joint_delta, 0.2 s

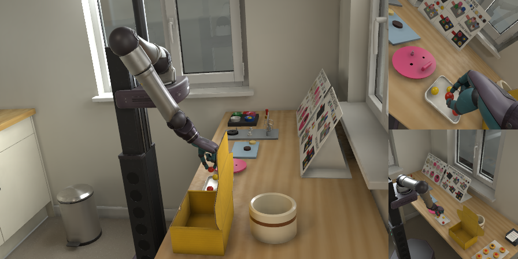R joints 86 70 25 125 -45 -20 -46, 305 -181 84, 0 0 -100, 98 21 0, 7, tips 15 32 124, 16 62 126, 6 44 69, -10 41 61, -21 40 55. Torso joints 911. Base. Camera 692 -1523 719, -30 90 -32, 96 28 -10

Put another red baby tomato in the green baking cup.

R419414528569566492510493t502505499i500495498m500500500r500500500l500500500 B500500500
